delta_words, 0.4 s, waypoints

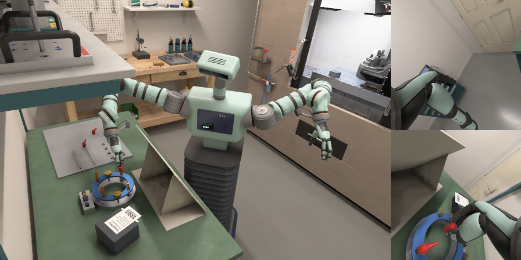R -299 718 936, 0 100 0, 37 0 -93, 11, tips 13 27 104, 21 50 105, 5 51 105. L 514 578 876, 0 100 0, -19 0 98, 81, tips 13 10 103, 18 -89 104, 3 -90 105. Base. Camera 882, 2 50 87, 100 -5 0

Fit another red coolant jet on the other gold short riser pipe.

R right 45 down 15 near 50 ccw 5 close 11t502513496i499493498m500493497 L away 1 cw 1 B500500500
